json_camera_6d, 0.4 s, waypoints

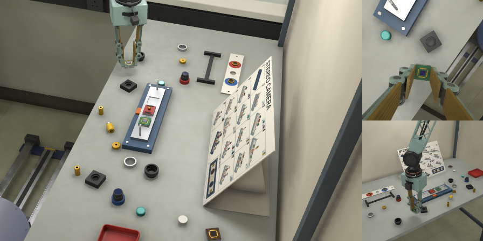R -194 -228 1686, -7 74 67, -97 11 -22, 35. Base. Camera 1851, 8 -74 -67
{"arm": {"position": [-0.194, -0.228, 1.686], "rotation": [0.238, 0.661, -0.711, -0.969, 0.107, -0.224], "gripper": 0.035}, "base": [0.000, 0.000, 0.000]}

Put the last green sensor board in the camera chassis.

{"arm": {"position": [-0.170, -0.179, 1.610], "rotation": [0.048, 0.653, -0.756, -0.994, -0.046, -0.103], "gripper": 0.025}, "base": [0.000, 0.000, 0.000]}
